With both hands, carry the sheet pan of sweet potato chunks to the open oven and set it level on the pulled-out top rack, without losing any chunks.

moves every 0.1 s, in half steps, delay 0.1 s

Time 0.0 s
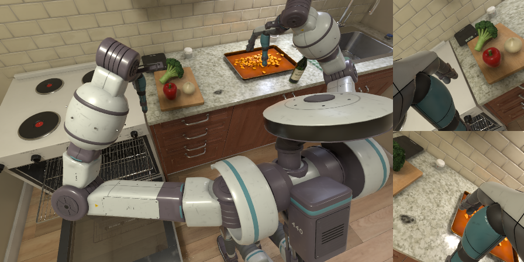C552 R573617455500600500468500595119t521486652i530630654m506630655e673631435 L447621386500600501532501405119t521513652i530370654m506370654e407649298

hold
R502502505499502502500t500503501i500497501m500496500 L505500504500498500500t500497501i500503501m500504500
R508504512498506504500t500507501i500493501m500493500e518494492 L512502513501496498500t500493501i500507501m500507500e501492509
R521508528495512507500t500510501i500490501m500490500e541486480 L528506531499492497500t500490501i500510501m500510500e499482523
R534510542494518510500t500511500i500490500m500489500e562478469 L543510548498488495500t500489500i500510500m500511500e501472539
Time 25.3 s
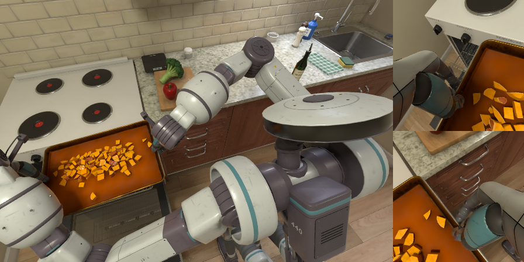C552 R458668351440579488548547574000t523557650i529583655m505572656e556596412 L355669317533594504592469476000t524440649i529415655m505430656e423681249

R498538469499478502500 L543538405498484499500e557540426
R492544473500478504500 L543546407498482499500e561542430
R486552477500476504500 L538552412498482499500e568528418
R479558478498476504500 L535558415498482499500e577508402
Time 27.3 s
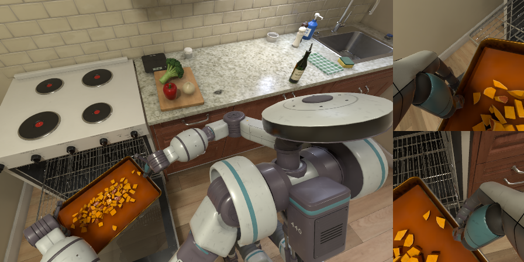C552 R430742355450579465514548587000t524557650i529582655m505571656e553688405 L350744282524597508596475516000t524441649i529416655m506431656e456697214

R475526524498516504500 L444526589500518506500
R476520521498514504500 L450520585500518506500
R480514518500512504500i500489497 L460512576500516504500
R482508512500510504500 L469506565500514504500
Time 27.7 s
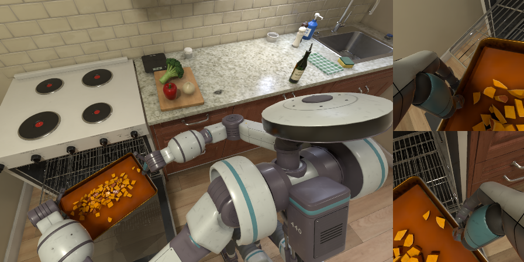C552 R425750362445579471525548584000t524557650i530582655m505571656e552690402 L337752301522597503597478503000t524440649i529416655m506431656e443695226

R484502507498508504500 L478502547500510504500
R488498502 L489500532500508504500m500508496
R491494496501502503500 L496496520
hold
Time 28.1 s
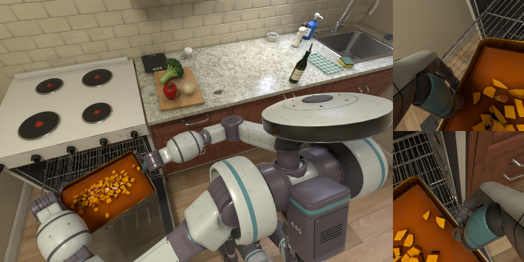C552 R424752365444578474529549582000t524556650i529582655m505571656e551691401 L332753308521598502598479499000t524440649i529416655m506431656e436692234

hold
hold
R492492492498500504500t500507498 L502494510501504503500
R492492494498502506500 L498494516501506503500
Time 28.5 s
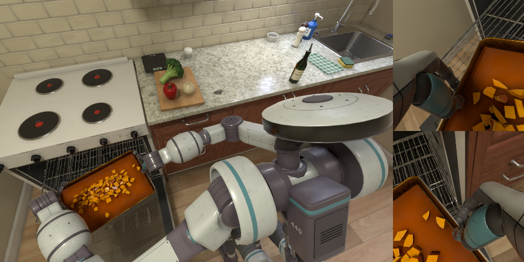C552 R424752365444579475530548582000t524557650i529582655m505571656e550691400 L332753309521598502598479498000t524440649i529416655m505431656e436692234

R490494494497504507500t500507497 L490494528498508504500i501513497e484484513
R487496495496506509500 L483494541498510506500
R484498498494510510500 L475496555496514509500
R481498503493514512500 L471498566496518509500
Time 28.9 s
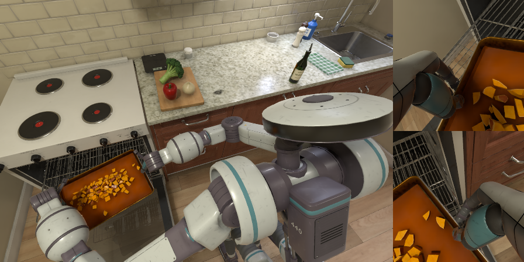C552 R423752366441577476532550581000t524557650i529582655m505572656e551692400 L329754314519598500598481495000t524440649i529416655m505431656e433690237

R479498504494514515500 L468500573495518511500t499497499
R476498505494514515500 L469500574495518511500
R475500509494512515500 L472500573497518512500
R473500513496512516500 L472500573497516512500
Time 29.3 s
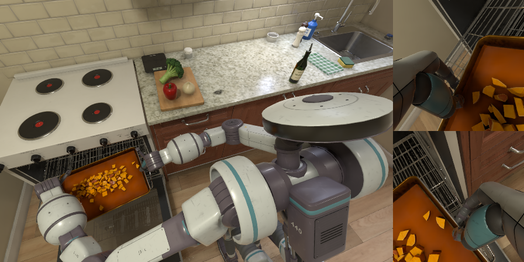C552 R420753369433571480538556574001t524556650i529582655m504573657e551695399 L320755328512599494598487483000t524440649i529415655m505431656e425686248

R473500517496510516500 L475504572497514512500
R473500519496510516500 L477502571498514510500
R473498523497508514500 L482502564499512508500
R474496522497506512500i500489497 L485500559499510508500
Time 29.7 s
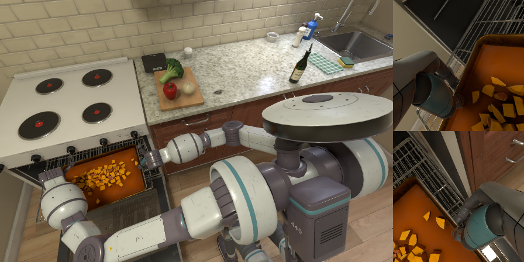C552 R416755374427566484539560570001t524556650i529582655m504574657e552697397 L313757341506599491597492476000t524440649i529415655m505430656e420685260

R475498524497504512500 L489502552499508508500
R477502523 L494506547
R481510516 L500516532
R483514504 L503522519500504504500
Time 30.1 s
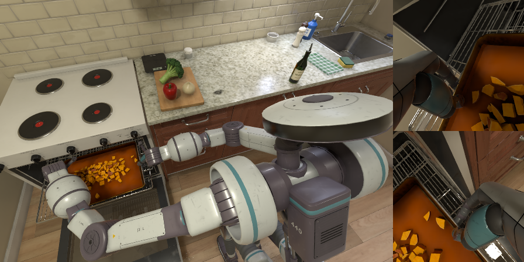C552 R413757380424564486540562568001t524556650i529582655m504574657e553698397 L310759351504599490596494473000t524440649i529414655m505430656e419688272

R487516495 L506522507
R490510494 L508516506
R490504494 L509510504
R488502493 L508506506
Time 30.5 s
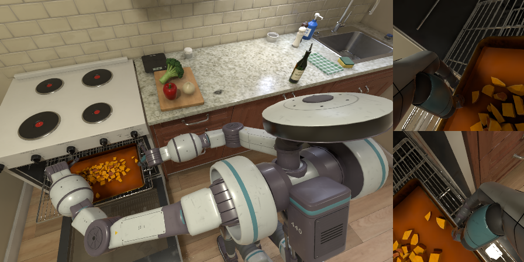C552 R413761381424564485539562568001t525556650i529581655m504572656e553699396 L309763352503599490596495473000t524440649i529413655m505430656e420691275

hold
hold
hold
R492500494t497505498i500491497m502492496 L505500504t499499500i500508499m501504498
R495500496t497494501i500496499m501500498 L501500503t501500500i500501500m500501500
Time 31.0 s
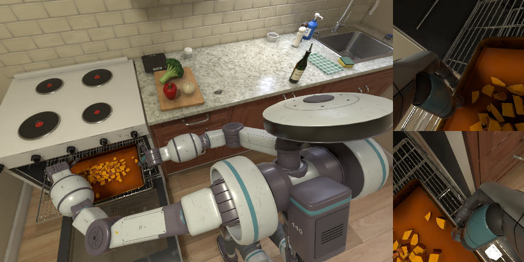C552 R413761381425564486539562568001t526555651i529581655m504572656e552699396 L309764352502599490596495473000t524440649i529413655m505430656e420691276

R499500497t496481502i500501500m501507498 L499496502t500501500i500499500m500499500
R503498499t496478502i501504500m500512499 L496494500
R507496503t498482501m500514500 L492488499t499502500i500499500m500499499
R513496505t499491501m500515502 L491482496
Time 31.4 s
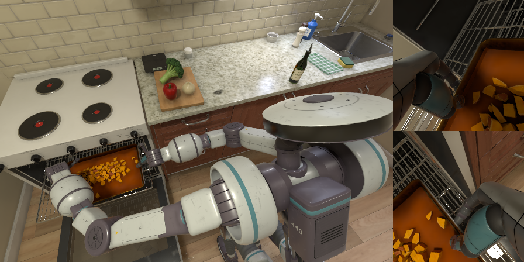C552 R414761381423562485538563568024t522537653i530587655m506575653e553700397 L309764352502599490596495472001t525441649i528410656m505428657e420691276

R518496503t500497500m500514502e520512510 L492476492t499506501i500496500m500496499
R521494496497500501500m500512502 L495474487t498519503i501494499m501491498
R524490484496500500500m500509502 L499466476t498524504i501492499m501486499
R530484469494500500500 L504458465t498523503i501492499m501486499
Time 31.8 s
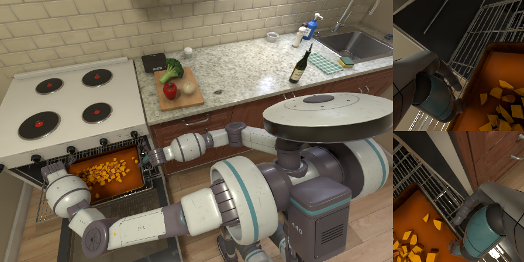C552 R417759380423562485538564567035t521531653i530585654m506589654e557701399 L307759350501600490596496472019t523453651i529406655m505422655e419689274

R536476450490500498500m500496500 L512454449t499515501i501496500e506482438
R540472441489500495500m500494499 L520456437i500499500m500496500e521512437
R541468428485498494500m500494499 L522458425t500504500i500502500e536540439
R545462417483498493500 L527462409i500503500e545546434
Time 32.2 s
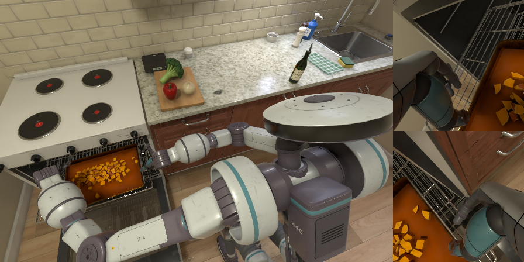C552 R425754370424562481539567563034t521531653i530585654m506587655e561703401 L310749338501600490596497472046t522472653i530401655m506410654e421687262

R546462415483500493500 L527468407i500503500
R541462422484500496500 L524474417i500503500
R532474438489498495500 L518482440i500503500
R520484461493498497500 L513492464499500497500i500503500
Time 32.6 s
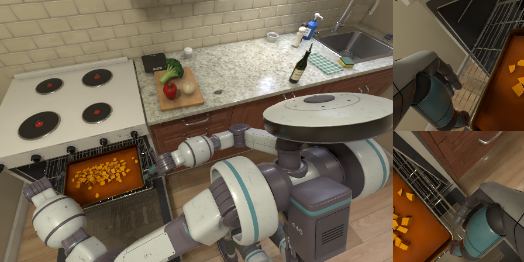C552 R434746353426562474541573555033t521531653i530585654m506585654e563706400 L315742321501600491596497472045t522473653i530404655m506410655e429693249

R508492480494500498500 L506498481i500503500
R503496493 Li500503500
Li500503500
R500500500 L500500500i500503500
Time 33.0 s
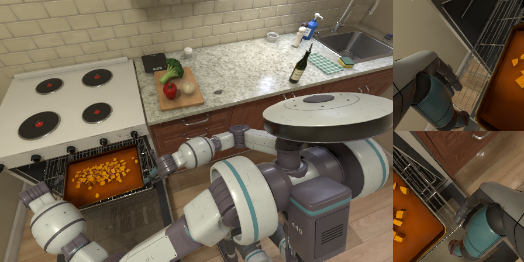C552 R436745349427562472542574553033t521531653i530585654m506585654e563707399 L316742317501600491596496472043t522473653i530408655m506410655e431694245

hold
hold
hold
hold
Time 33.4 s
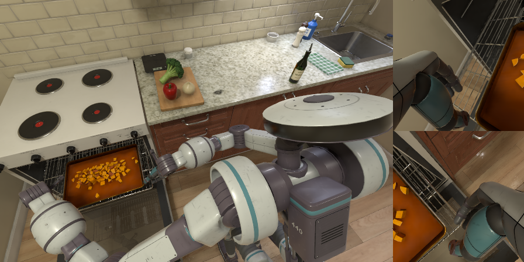C552 R436745349427562472542574553033t521531653i530585654m506585654e562707399 L316742317502600490596496472042t522473653i530410655m506410655e431694245

hold
hold
